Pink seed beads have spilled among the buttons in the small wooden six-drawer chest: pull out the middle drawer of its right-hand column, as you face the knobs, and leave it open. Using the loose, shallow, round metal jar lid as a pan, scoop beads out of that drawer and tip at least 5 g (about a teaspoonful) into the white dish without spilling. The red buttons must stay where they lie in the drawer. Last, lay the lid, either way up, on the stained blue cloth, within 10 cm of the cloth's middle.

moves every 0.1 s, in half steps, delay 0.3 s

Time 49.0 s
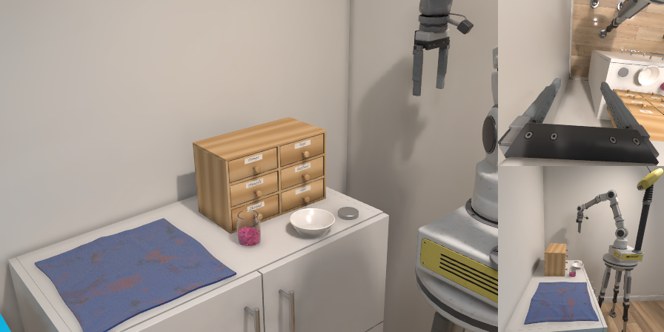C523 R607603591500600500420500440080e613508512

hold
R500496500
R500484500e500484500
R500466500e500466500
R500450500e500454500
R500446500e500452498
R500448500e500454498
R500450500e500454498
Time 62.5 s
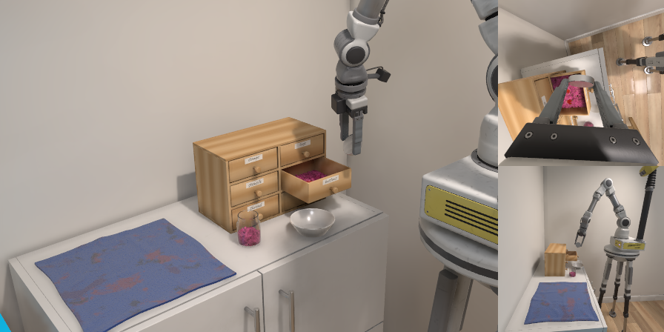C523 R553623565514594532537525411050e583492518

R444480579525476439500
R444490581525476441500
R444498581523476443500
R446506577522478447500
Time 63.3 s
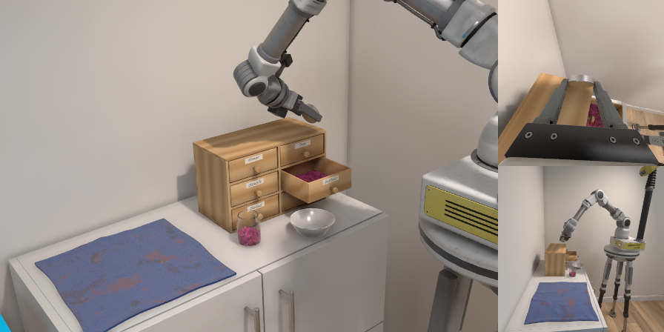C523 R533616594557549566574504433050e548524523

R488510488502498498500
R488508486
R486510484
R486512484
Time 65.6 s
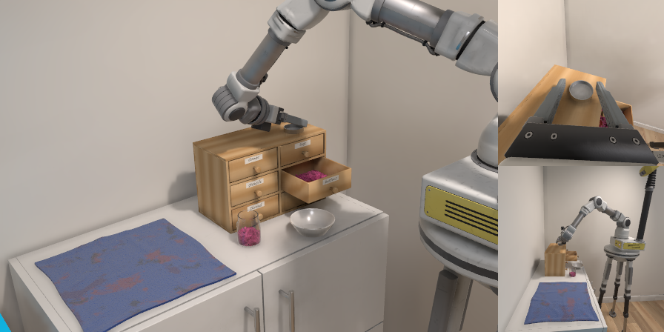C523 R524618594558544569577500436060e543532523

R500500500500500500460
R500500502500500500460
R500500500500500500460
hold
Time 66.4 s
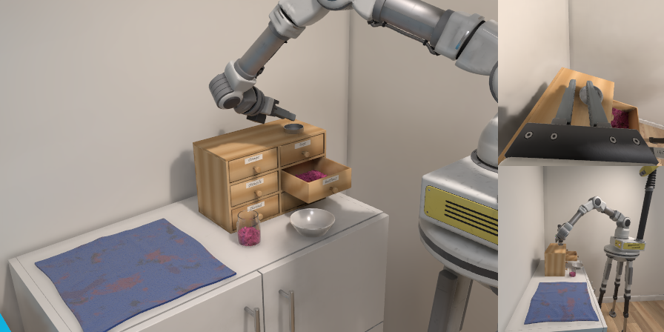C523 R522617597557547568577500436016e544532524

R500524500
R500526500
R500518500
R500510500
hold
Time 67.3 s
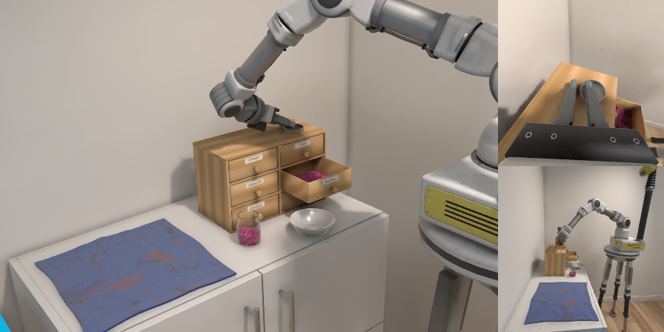C523 R522622597557547568577500436016e542535524

hold
hold
hold
R501484492493496509500
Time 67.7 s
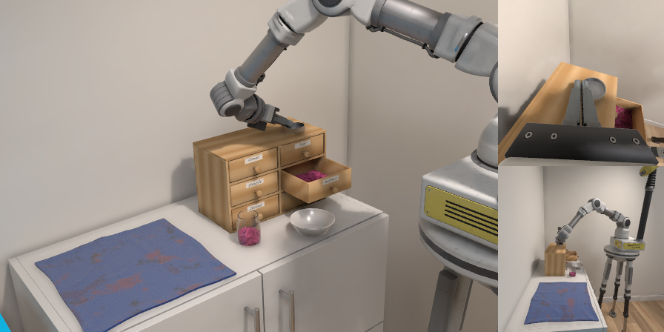C523 R522622597557547568577500436002e542535524

R502468484485492520500
R504464476475490531500
R505476468470490538500
R504486462465488545500
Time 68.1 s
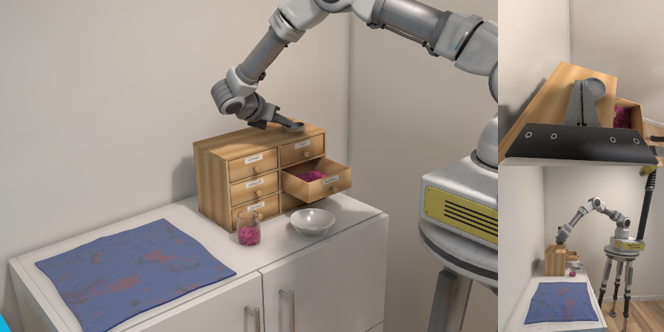C523 R522619595552553567579502438002e546528524

R506488458464488549500
R506490456464490551500
R506494456466492554500
R506496456467494556500
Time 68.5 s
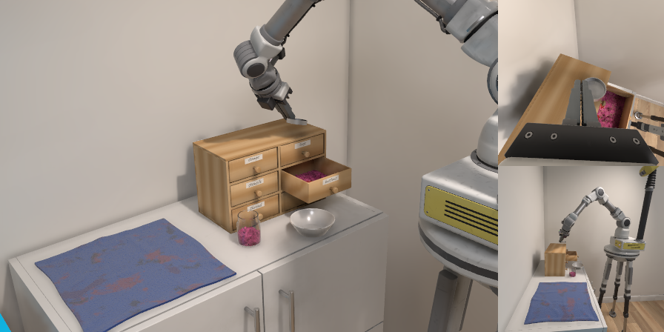C523 R523616588527578556581512443002e563509525

R506500456471494558500
R502508460475494559500
R502518462481494560500
R499526467488496553500
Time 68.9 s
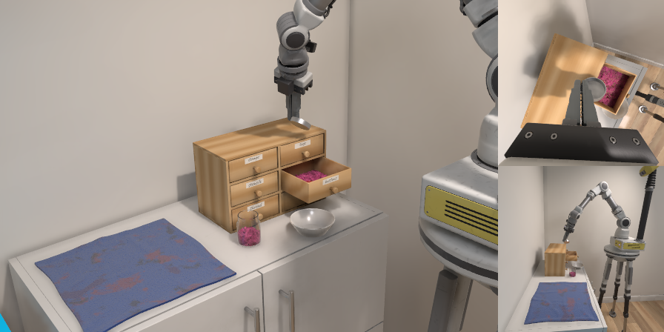C523 R524615580493592538576530443002e582497525

R498528469493496546500
R496528471498496544500e449504478
R496532471503494551500
R498540473510494556500
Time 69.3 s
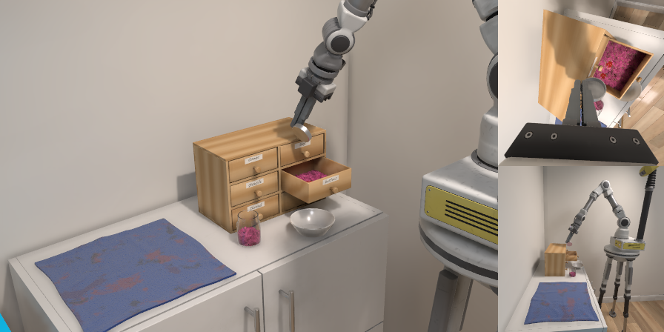C523 R524619573459586529564550441002e587493523

R498548475512494552500
R497552477514496544500
R498558484509496532500
R499562490507498519500
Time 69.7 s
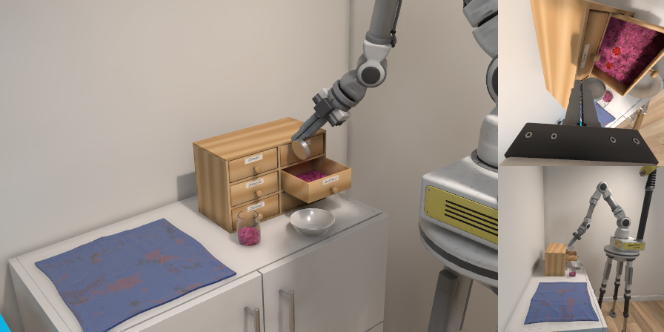C523 R524627567431566530545571446002e577502529

R499542496
R498518498501500504500
hold
hold
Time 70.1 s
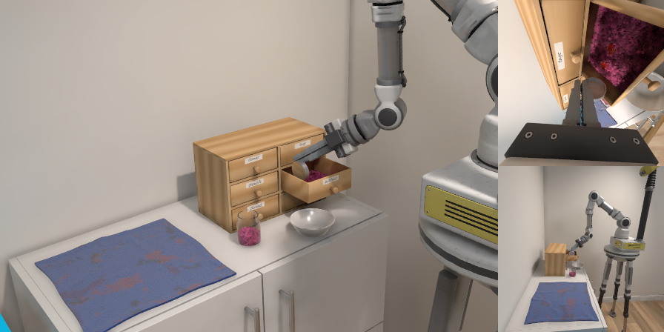C523 R524638565421553532534580451002e571519541

hold
R500520502
R499536504
R509536509
R520518515
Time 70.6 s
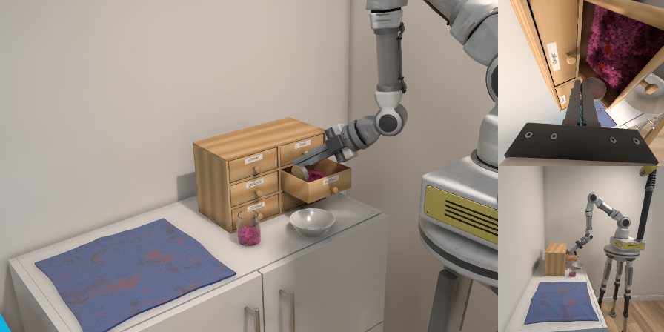C523 R524638565421552532533580451002e571520542

R533506523
R538502528
R544502531
R542500528
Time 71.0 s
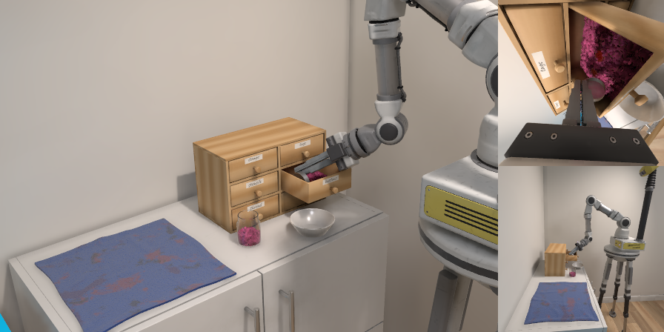C523 R526643567421552532533581451002e572525546

R542500528
R540500528
R535500525
R527500520503500496500
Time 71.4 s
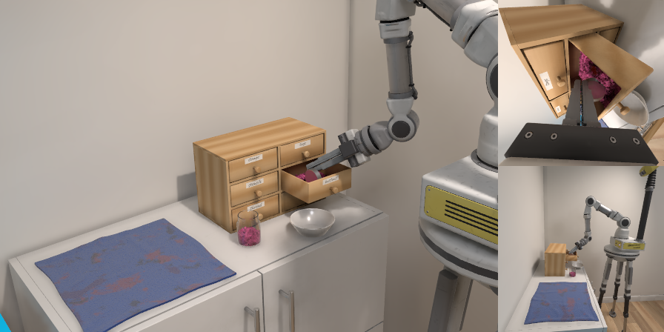C523 R534644573421552532533580451002e578525549

R518500513511500483500
R513500508521500469500
R507500505528500460500
R505500505530500458500
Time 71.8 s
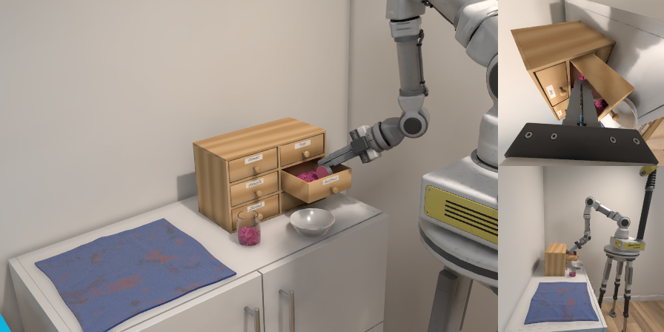C523 R541644577422553532535580452002e580524550

R504502503531500456500
R498504500528502458500
R495504495528502458500
R491504495530502458500
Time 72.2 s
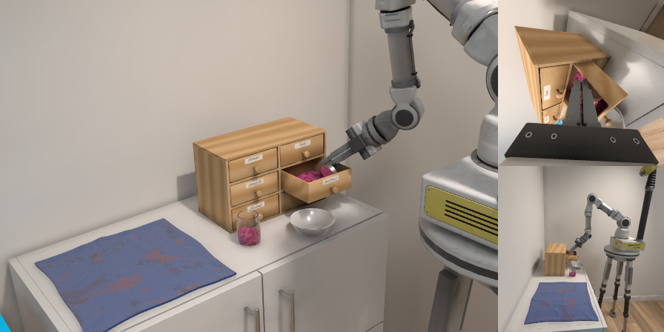C523 R542644579437565543556576467002e568518539

R491502493531500456500
R493498493531500456500
R496490489528502458500
R498484486530502458500
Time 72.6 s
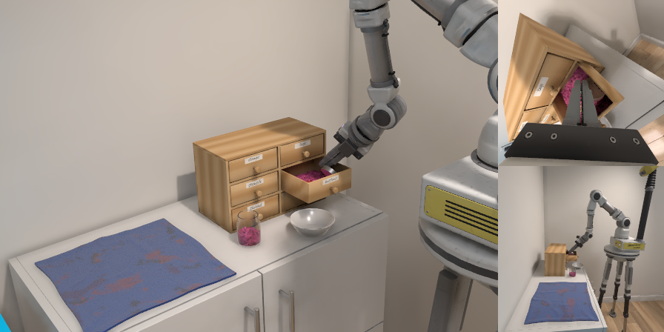C523 R541644578455570555573565479002e556517527

R495478479528502460500
R489472476528500462500
R485464476523502467500
R484462473518500476500
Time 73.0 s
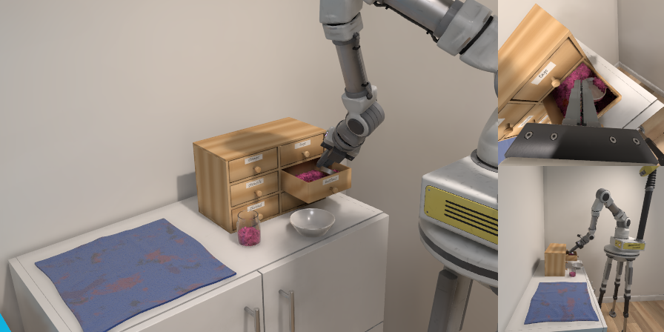C523 R540643576475568569589544490002e540520504

R484472457508496487500
R487490437501490494500
R487500425496488499500
R485502421496488501500
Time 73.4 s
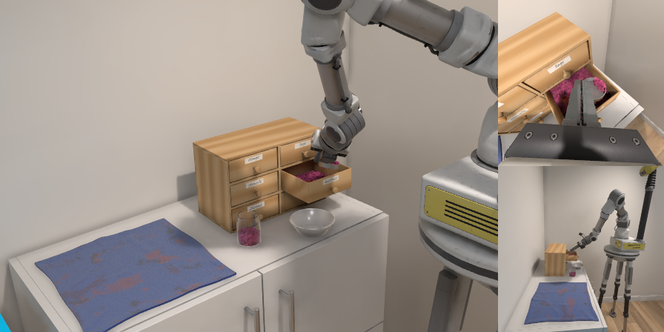C523 R538636571489560579597524495002e532525477

R483504423494488501500e518480460
R483508425494488501500
R480516430494486501500
R477524434494486501500
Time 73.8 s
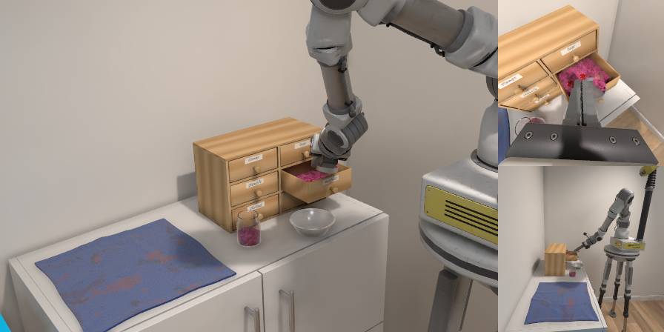C523 R534635555484561577598522503002e535522462

R476536444494486501500
R474544460494486501500
R473554480494486501500
R476558496492486501500
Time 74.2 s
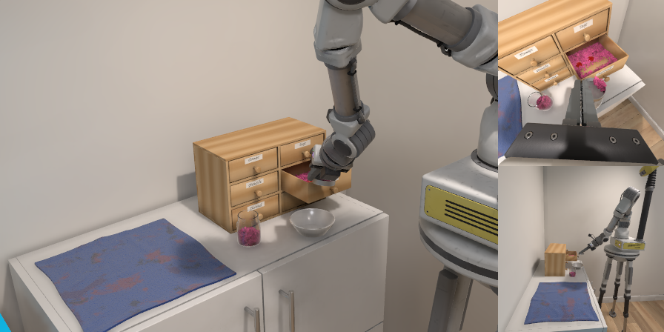C523 R530639541477564573597523511002e536522456

R486540502
R493516503
hold
hold
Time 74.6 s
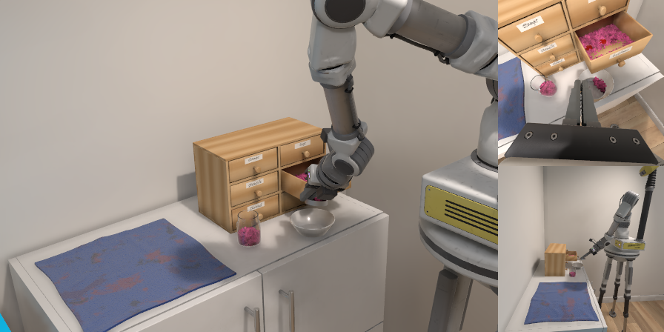C523 R526649538470567568595524519002e532530460

hold
hold
hold
hold
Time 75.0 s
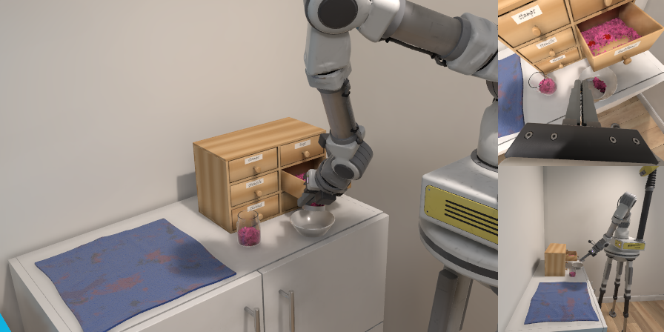C523 R525650538469568567595524519002e531530461

R499512504480500509500
R499524508459498518500e513454660
R498526512448496527500e528450706
R499522508447494531500
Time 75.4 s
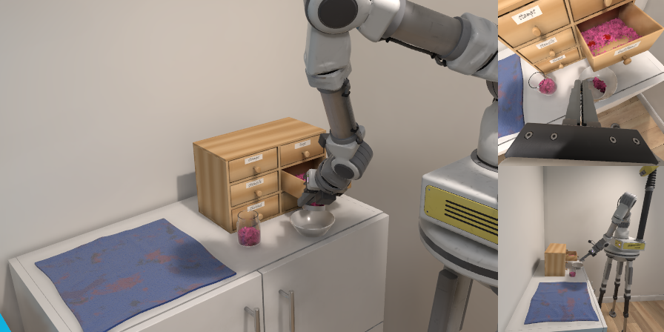C523 R525650538468569565595526518002e531529464

R501516504451490533500
R503512507454486538500
R507508507457484542500
R507502505461486545500
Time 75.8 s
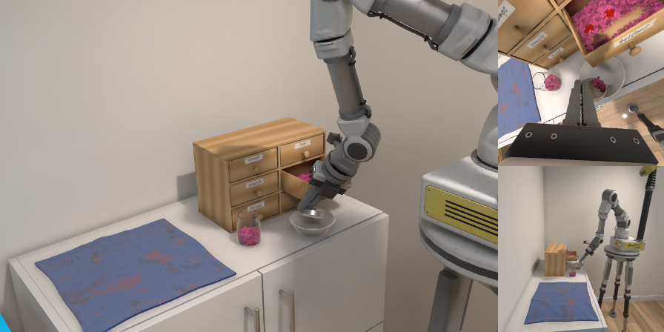C523 R525655540453579538587548509002e538522502

R511498506462488549500
R513494506464490551500
R517492507466494552500
R517490507468498552500
